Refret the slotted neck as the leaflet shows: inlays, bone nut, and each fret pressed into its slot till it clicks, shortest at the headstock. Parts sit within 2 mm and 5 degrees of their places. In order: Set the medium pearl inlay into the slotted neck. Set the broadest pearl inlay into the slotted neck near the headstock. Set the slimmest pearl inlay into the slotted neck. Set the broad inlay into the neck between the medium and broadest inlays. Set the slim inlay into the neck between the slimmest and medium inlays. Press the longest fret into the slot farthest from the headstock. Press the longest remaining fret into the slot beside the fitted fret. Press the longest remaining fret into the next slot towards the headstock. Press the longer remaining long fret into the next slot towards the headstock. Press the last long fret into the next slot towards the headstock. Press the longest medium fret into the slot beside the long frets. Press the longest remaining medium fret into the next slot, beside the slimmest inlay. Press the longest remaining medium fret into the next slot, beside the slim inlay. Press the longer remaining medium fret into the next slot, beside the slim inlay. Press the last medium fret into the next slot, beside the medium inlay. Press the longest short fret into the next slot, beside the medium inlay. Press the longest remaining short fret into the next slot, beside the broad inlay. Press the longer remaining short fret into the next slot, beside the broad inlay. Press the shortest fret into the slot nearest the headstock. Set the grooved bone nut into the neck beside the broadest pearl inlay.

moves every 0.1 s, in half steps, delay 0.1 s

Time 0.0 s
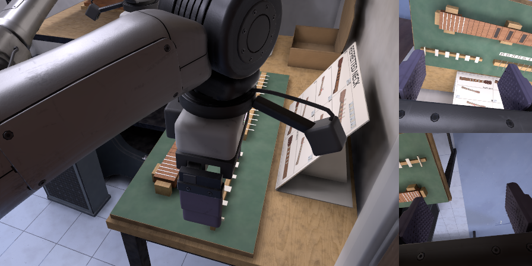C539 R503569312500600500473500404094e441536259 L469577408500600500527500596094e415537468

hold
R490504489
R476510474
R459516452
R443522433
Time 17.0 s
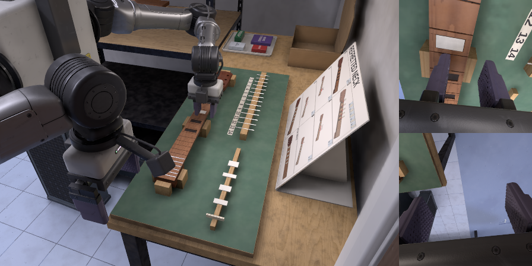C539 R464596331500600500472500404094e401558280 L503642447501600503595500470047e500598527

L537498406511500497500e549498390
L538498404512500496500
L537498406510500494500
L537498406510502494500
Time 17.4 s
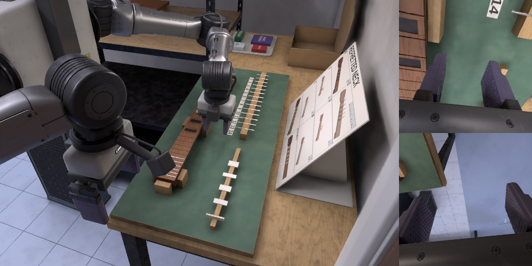C539 R464596331500600500472500404094e401558280 L511642427503599512596500470047e509597503

L539502407509502496500
L537514410509500496500
L533528422509500496500
L521540450507500497500
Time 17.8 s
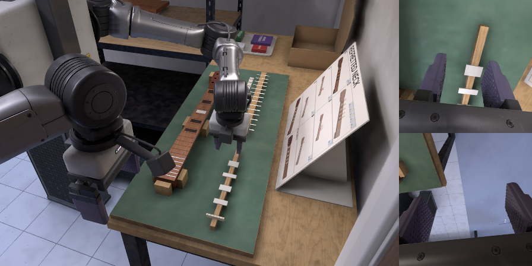C539 R464596331500600500472500404094e401558280 L519644408506598519595500470047e512598481

L508542479
L502530497
hold
hold
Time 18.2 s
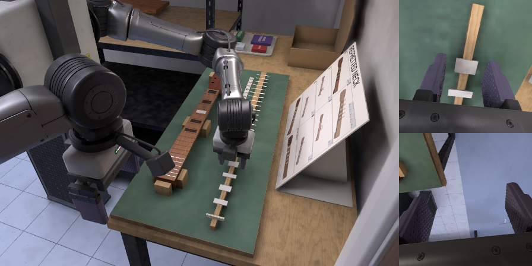C539 R464596332500600500472500404094e401558280 L520650406506598520595500470047e511600477

hold
L502508501500500500491
L502514501
L500514500
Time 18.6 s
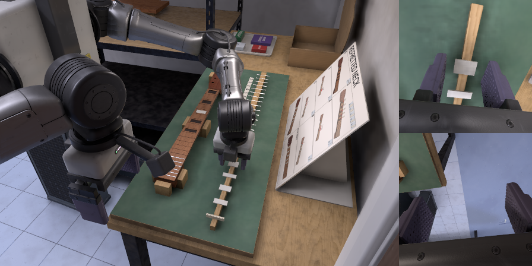C539 R464596331500600500472500404094e401558280 L520652406506598520595500470044e511601477

L501508498
hold
L500500500
L500500500500500500483
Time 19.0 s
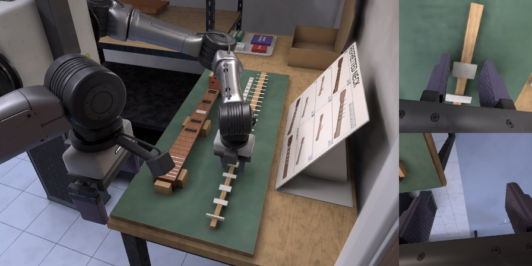C539 R464596331500600500472500404094e401558280 L520653405506598520595500470038e510601477

L500500500
hold
hold
hold
L500500500500500500493
L500500500500500500504
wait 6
L500474504
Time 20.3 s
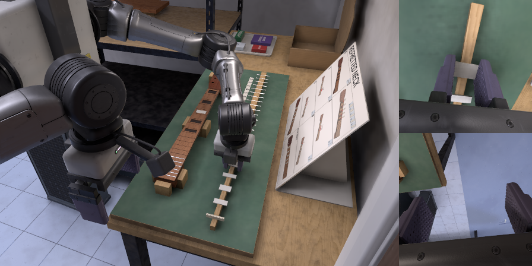C539 R464596331500600500472500404094e401558280 L520653405506598520595500470027e510601477

L496450514
L494444545497500501500
L491454578493500503500e505476589
L486472601492500502500e497482610
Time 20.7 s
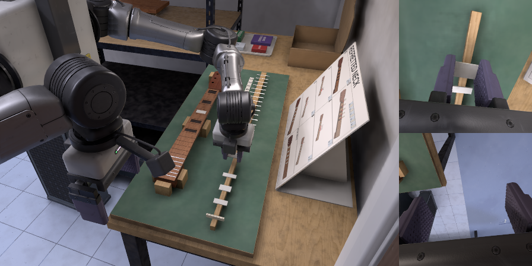C539 R464596331500600500472500404094e401558280 L519644411506598518595500470027e512597488

L484490609493500503500
L483502611492500505500
L483502611492500505500
L483500611493500503500
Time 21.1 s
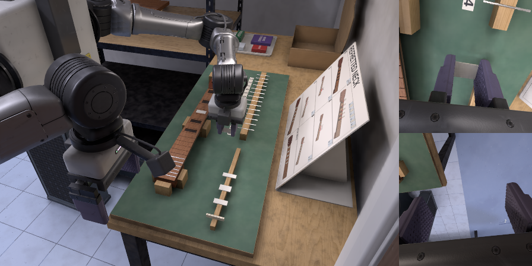C539 R464596331500600500472500404094e401558280 L516641434504599512595500470027e507596513

L485500612493500503500
L483500611493500503500
L483500611493500503500
L483502611492500502500
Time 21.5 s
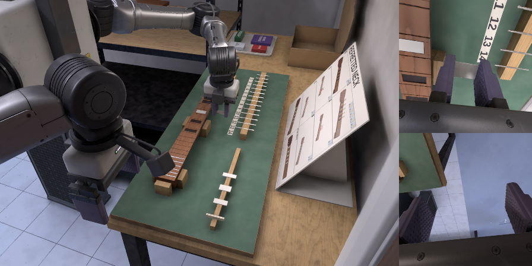C539 R464596331500600500472500404094e401558280 L513641457503600507595500469027e495593537

L484500609492500502500
L484502609493500503500
L485504603493500503500
L488512579
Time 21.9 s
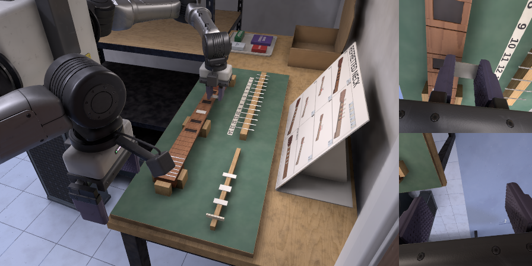C539 R464596331500600500472500404094e401558280 L509642480501600502595500469027e477588557

L493518551
L498514522
hold
L500500500
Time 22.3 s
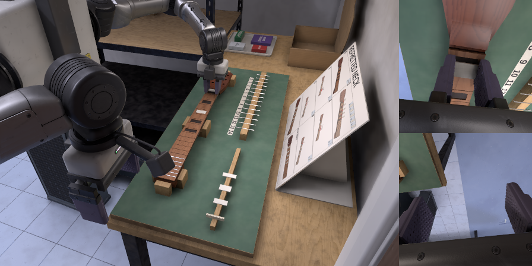C539 R464596331500600500472500404094e401558280 L508644490500600500595500469027e471586562

hold
hold
L500504500500498500500
L500508500500496500500
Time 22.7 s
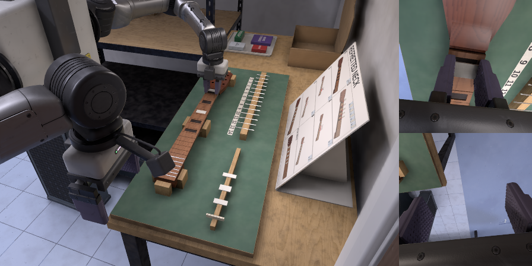C539 R464596331500600500472500404094e401558280 L508644490500600501595500470027e471586562

L500508500
L500506500
L499504502
hold
L496502502499500502500
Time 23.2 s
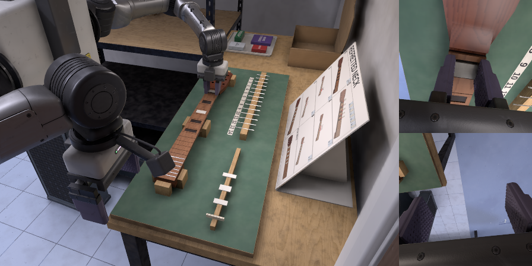C539 R464596331500600500472500404094e401558280 L508645490501600500596499471027e471586562

L495502504
L497504505
L502502504
L502502504
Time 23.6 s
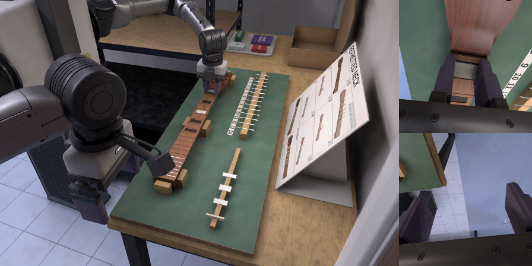C539 R464596331500600500472500404094e401558280 L507646490500600500596500471027e471586562

L502502504
L502502504
hold
hold
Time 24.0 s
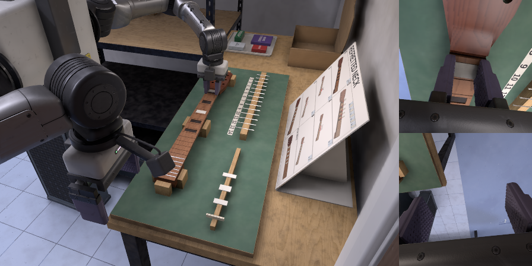C539 R464596331500600500472500404094e401558280 L508646490500600500596500471027e470586562

hold
L501502503500500500510
L501502503500500500507
hold
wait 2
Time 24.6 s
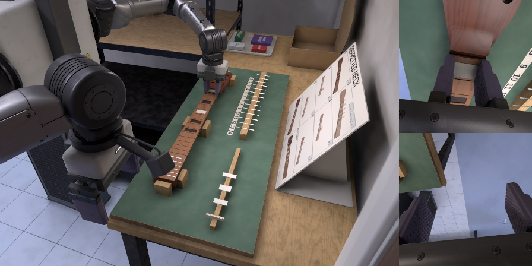C539 R464596331500600500472500404094e401558280 L508646491500600500596500471034e470586562

hold
L500498500
L500494500
L500488500
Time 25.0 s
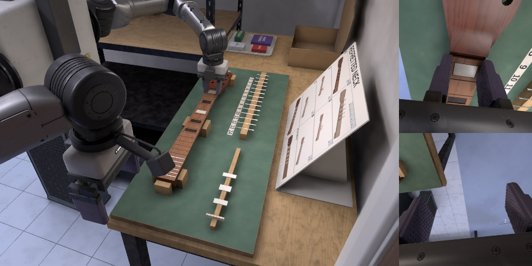C539 R464596331500600500472500404094e401558280 L508645491500600500596500471034e470586562

L500484500
L500486500
hold
hold
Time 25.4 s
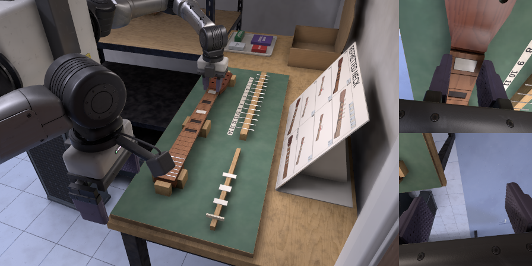C539 R464596331500600500472500404094e401558280 L508643491500600500596500471034e470585563

hold
L503500476500500500513
L505500449e544510468
L509500419504500498500
L510498401507500497500
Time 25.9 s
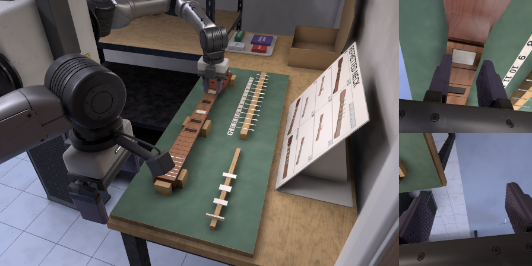C539 R464596331500600500472500404094e401558280 L508643484500600500596500471034e478588557

L509498391507502500500
L509498391507502500500
L510498394507500497500
L510500394507500497500
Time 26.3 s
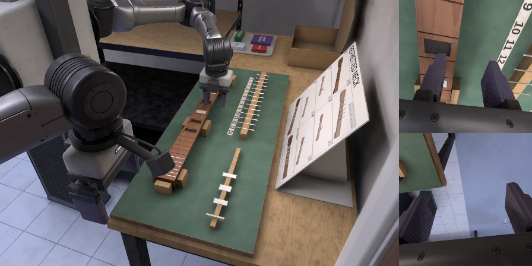C539 R464596331500600500472500404094e401558280 L510642462501600506595500470047e496594537

L510500394507500497500
L509500391507500497500
L509498391505500499500
L511498392505500499500
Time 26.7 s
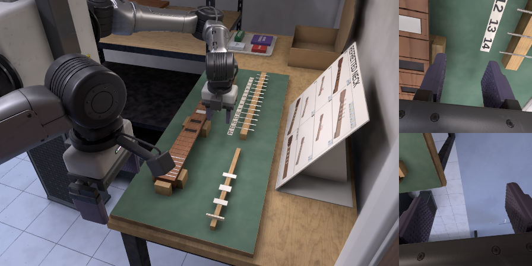C539 R464596331500600500472500404094e401558280 L512642439503599511596500471047e507597513

L510498394507502497500e529496385
L508500393507502497500
L509498391507500497500
L510502394507500497500
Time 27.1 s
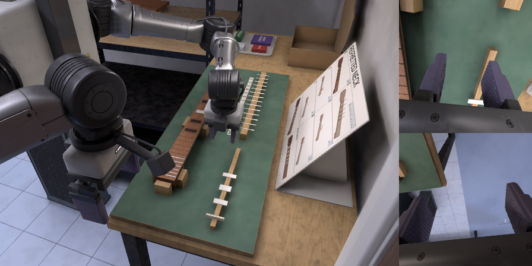C539 R464596331500600500472500404094e401558280 L515642417505599516595500470047e512597488

L510512397507500497500
L509526407
L506540439503502499500
L502544473501502498500
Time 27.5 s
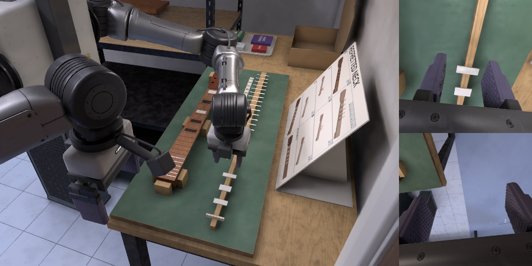C539 R464596331500600500472500404094e401558280 L516645396506598520595500470047e510599467

L502530497
L501512503
hold
hold
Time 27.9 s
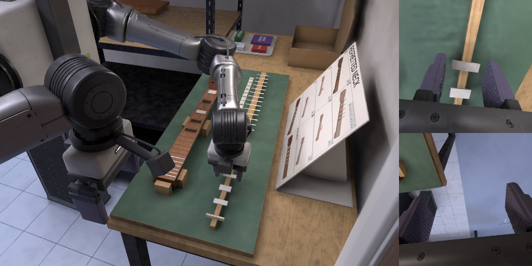C539 R464596331500600500472500404094e401558280 L517650395507598520595500469047e509600467

L500508500
L502512501
L502512501
L502508501
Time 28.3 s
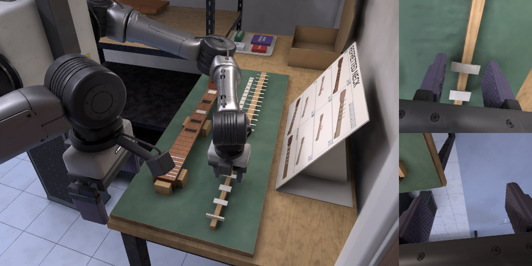C539 R464596331500600500472500404094e401558280 L517652395507598520595500469047e509601467

L500504500
hold
L500500500500500500482
hold
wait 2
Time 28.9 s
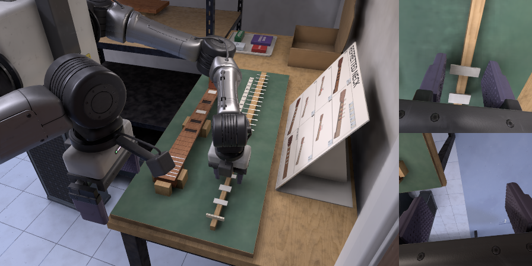C539 R464596331500600500472500404094e401558280 L517653395507598520595500469047e509602467

hold
hold
hold
hold
L500500500500500500493
L500500500500500500504
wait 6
